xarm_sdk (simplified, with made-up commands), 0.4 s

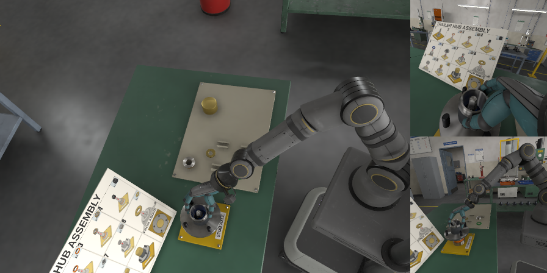R 467 345 105, -15 57 -81, 96 26 1, 49, tips 12 8 105, 20 70 106, 5 69 105. Base. Camera 201 484 1059, 35 -33 -88, -84 -52 -14
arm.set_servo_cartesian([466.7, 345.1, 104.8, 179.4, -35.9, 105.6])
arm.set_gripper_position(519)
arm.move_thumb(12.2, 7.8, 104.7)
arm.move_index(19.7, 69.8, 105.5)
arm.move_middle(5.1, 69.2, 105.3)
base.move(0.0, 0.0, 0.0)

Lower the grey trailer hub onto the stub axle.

arm.set_servo_cartesian([466.7, 343.7, 84.9, 179.4, -36.0, 105.4])
arm.set_gripper_position(361)
arm.move_thumb(19.8, 59.6, 82.8)
arm.move_index(17.8, 41.6, 98.5)
arm.move_middle(4.8, 43.5, 96.2)
base.move(-0.1, 0.1, 0.0)
